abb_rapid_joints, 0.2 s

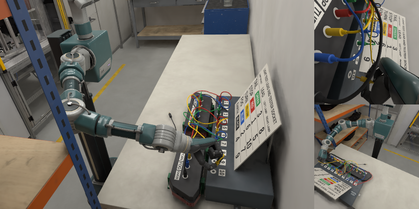R joints 76 64 -88 70 116 -19 -92, 719 -422 129, 69 -34 -64, 49 87 7, 1, tips 17 35 106, 19 56 108, 7 45 62, -10 43 55, -22 42 50. Torso joints 713. Base. Camera 731 -1020 788, -28 79 -55, 96 27 -10
MoveAbsJ [76.4,63.7,-87.7,69.8,116.0,-19.0,-92.5], vmax, fine, tool0;
g_MoveTo 0.5;
Set_thumb [17.2,35.4,105.6];
Set_index [18.7,56.3,107.7];
Set_middle [6.7,45.5,62.1];
Set_ring [-10.4,43.1,55.4];
Set_little [-22.0,41.8,50.4];
Set_torso [713.3];
Set_base [0.0,0.0,0.0];

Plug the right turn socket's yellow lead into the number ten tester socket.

MoveAbsJ [75.3,63.5,-87.0,69.6,116.6,-18.5,-93.5], vmax, fine, tool0;
g_MoveTo 0.0;
Set_thumb [18.4,43.4,102.5];
Set_index [20.6,48.3,103.5];
Set_middle [6.7,45.1,62.3];
Set_ring [-10.6,43.5,55.2];
Set_little [-21.5,41.7,50.3];
